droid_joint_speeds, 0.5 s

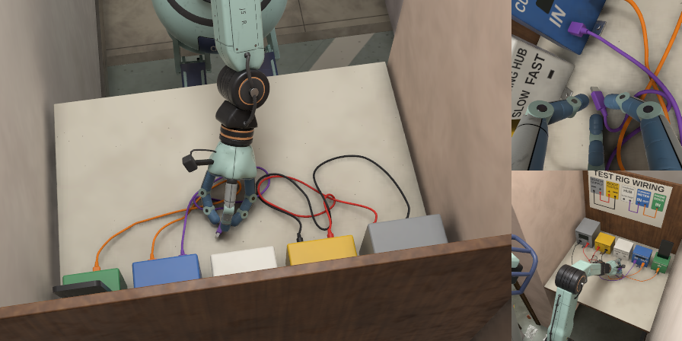R joints 2 12 116 -109 14 -68, 571 -76 21, 67 -25 -70, -71 5 -70, 23, tips 0 -20 146, 17 10 147, -16 8 146. Torso joints 127. Base. Camera 1126 -98 1328, -44 6 -90, 16 99 -1

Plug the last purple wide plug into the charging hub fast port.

[0.00, 0.00, 0.01, -0.03, 0.00, 0.03, 0.90, 0.000, 0.008, 0.000, -0.009, -0.007, 0.000, 0.008, -0.004, 0.000, 0.000, 0.000, 0.000, 0.000]
